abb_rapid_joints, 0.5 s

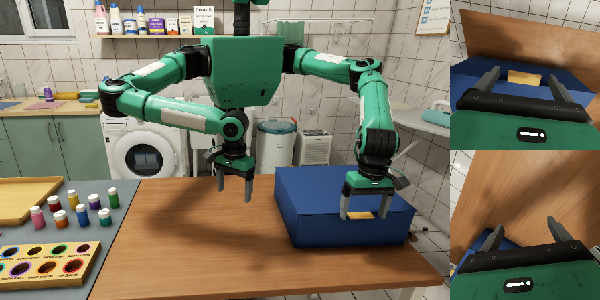R joints 76 44 -89 100 -101 83 112, 588 -220 969, 0 0 -100, -82 -57 0, 89. L joints 87 10 -112 50 -79 69 23, 764 98 942, 3 -1 -100, -27 -96 0, 100. Torso joints 740. Base. Camera 1227 -449 1391, -88 28 -39, 30 95 0
T_ROB_R: MoveAbsJ [76.4,44.1,-89.5,99.7,-101.2,82.7,111.8], vmax, fine, tool0;
T_ROB_R: g_MoveTo 89.5;
T_ROB_L: MoveAbsJ [86.9,10.3,-111.9,50.3,-78.5,69.3,23.0], vmax, fine, tool0;
T_ROB_L: g_MoveTo 99.8;
Set_torso [740.4];
Set_base [0.0,0.0,0.0];

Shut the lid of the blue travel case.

T_ROB_L: MoveAbsJ [92.6,12.8,-110.3,55.7,-77.4,73.8,25.1], vmax, fine, tool0;
